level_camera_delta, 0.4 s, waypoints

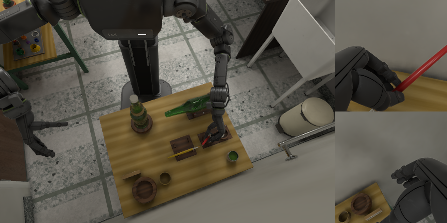R -314 576 133, 75 65 -8, -39 34 -85, 81, tips 13 -10 103, 18 89 104, 3 90 105, -11 90 102, -24 88 86. L 205 860 207, -55 63 -55, -70 1 71, 6, tips 13 -28 105, 19 -46 106, 3 -47 105, -10 -46 103, -23 -42 91. Base. Camera 998, 2 93 36, 100 -2 0

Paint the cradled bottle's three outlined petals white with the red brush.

R500500500 L501499500500500501494t501487495i499509497m500502499r500503499l500500500 B500500500
